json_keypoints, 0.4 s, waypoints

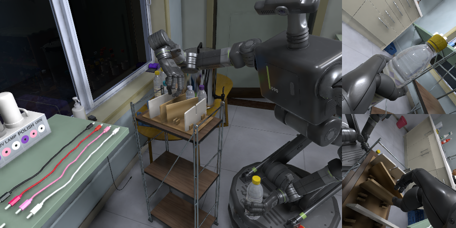R 479 -241 844, 24 9 -97, -34 94 0, 16, tips 15 31 124, 23 62 125, 6 62 125, -10 40 66, -22 39 59. L 292 47 417, 74 -67 -1, -67 -74 -3, 27, tips 16 -21 124, 24 -75 128, 4 -51 115, -12 -51 117, -28 -91 108. Base. Camera 820 601 1278, -31 -80 -51, -92 39 -6
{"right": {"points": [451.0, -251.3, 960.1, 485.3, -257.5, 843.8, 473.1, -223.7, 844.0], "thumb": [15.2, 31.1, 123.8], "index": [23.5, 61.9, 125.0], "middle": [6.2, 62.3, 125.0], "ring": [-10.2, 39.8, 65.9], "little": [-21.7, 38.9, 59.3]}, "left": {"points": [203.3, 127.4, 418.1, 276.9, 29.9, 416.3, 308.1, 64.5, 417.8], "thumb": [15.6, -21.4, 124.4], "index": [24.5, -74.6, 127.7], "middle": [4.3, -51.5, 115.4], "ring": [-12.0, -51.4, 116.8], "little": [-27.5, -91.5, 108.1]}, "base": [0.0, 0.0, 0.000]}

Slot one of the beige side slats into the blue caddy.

{"right": {"points": [452.4, -252.5, 959.9, 487.3, -259.7, 843.8, 474.4, -225.3, 843.6], "thumb": [15.1, 30.3, 124.3], "index": [23.5, 62.0, 125.1], "middle": [6.2, 62.4, 125.5], "ring": [-10.2, 40.8, 66.2], "little": [-21.5, 39.0, 59.4]}, "left": {"points": [203.2, 127.6, 419.3, 281.7, 35.4, 417.0, 303.1, 59.2, 418.0], "thumb": [16.8, -30.3, 123.6], "index": [24.4, -72.5, 127.7], "middle": [4.6, -48.7, 113.1], "ring": [-11.9, -48.4, 115.3], "little": [-27.5, -92.2, 108.3]}, "base": [-0.1, -0.2, 0.000]}
